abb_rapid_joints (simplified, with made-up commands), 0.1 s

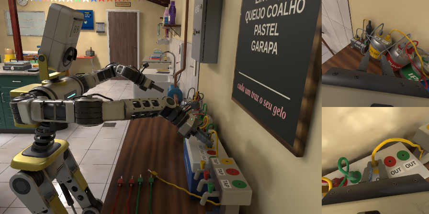R joints 99 23 -103 68 -130 57 -109, 716 -161 170, 80 -12 -58, -15 -99 0, 17. L joints 113 68 -99 132 43 -94 89, 474 329 253, 77 42 -48, 49 -87 1, 32. Torso joints 407. Base. Camera 619 -1019 553, -10 95 -28, 99 11 2
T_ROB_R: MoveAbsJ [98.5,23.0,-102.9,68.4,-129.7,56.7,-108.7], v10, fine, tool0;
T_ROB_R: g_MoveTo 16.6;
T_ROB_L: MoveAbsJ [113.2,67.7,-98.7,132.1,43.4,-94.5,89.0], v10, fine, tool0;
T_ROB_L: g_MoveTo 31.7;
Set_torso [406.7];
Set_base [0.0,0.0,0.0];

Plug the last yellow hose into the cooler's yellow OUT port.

T_ROB_R: MoveAbsJ [99.1,23.5,-102.9,69.2,-129.9,57.0,-108.6], v40, fine, tool0;
T_ROB_R: g_MoveTo 0.0;
T_ROB_L: MoveAbsJ [113.3,67.7,-98.6,132.2,43.5,-94.6,89.0], v20, fine, tool0;
Set_base [0.0,-0.1,0.0];
